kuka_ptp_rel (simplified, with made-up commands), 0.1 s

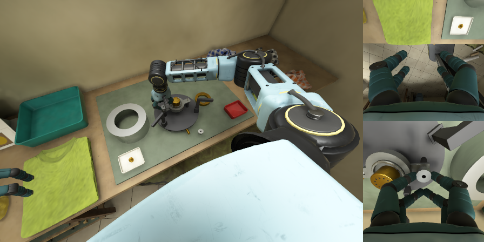R joints 70 45 -86 97 66 -77 -25, 516 -193 129, 17 -3 -99, 18 98 0, 22, tips 19 -18 130, 19 19 131, -19 5 126, -19 -6 126. L joints 98 84 -84 132 -79 98 -48, 347 294 313, 0 -3 -100, -11 -99 3, 62, tips 19 39 131, 19 -39 131, -19 -39 131, -19 39 131. Torso joints 781. Base. Head -34 59. Camera 110 -37 665, 43 -29 -86, -56 -83 0

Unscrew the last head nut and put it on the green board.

R: PTP_REL {A1 -0.15, A2 0.51, A3 0.33, A4 -0.71, A5 3.16, A6 1.49, A7 -14.52}
R: GRIP(7.0)
R: SET_thumb({thumb_x 0.0, thumb_y -1.8, thumb_z 1.0})
R: SET_index({index_x 0.0, index_y 0.2, index_z 1.1})
R: SET_middle({middle_x 0.0, middle_y 1.1, middle_z 1.1})
R: SET_ring({ring_x 0.0, ring_y -0.2, ring_z 1.3})
L: GRIP(62.1)
